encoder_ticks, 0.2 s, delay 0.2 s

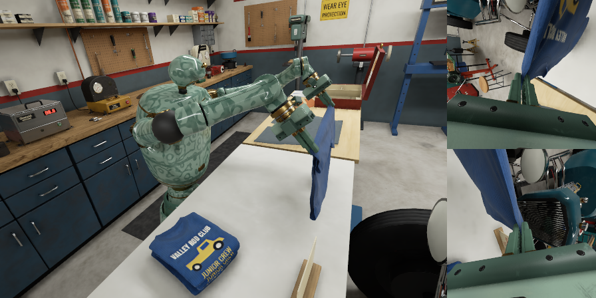R joints 126 32 -96 78 -127 86 -66, 721 -194 321, 65 -1 -76, 76 0 65, 4. L joints 109 35 -67 78 95 -103 -20, 724 241 323, 65 -1 -76, -76 0 -65, 5. Torso joints 237. Base. Camera 790 -806 631, -46 77 -45, 88 47 -8
3480,2408,960,2934,598,3032,1296,4,3285,2447,1287,2936,3123,882,1821,5,237,0,0,2048

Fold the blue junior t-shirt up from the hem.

3470,2463,948,3061,583,3053,1359,0,3268,2512,1250,3063,3163,865,1903,6,237,0,0,2048
